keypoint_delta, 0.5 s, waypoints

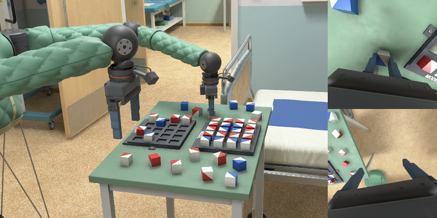R -117 425 1047, 0 100 0, -31 0 -95, 110. L 164 668 1749, 0 100 0, -6 0 -100, 31. Camera 695, -2 35 94, 100 5 0

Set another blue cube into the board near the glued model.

R500500500500500500501500500 L490463484501501511500500492
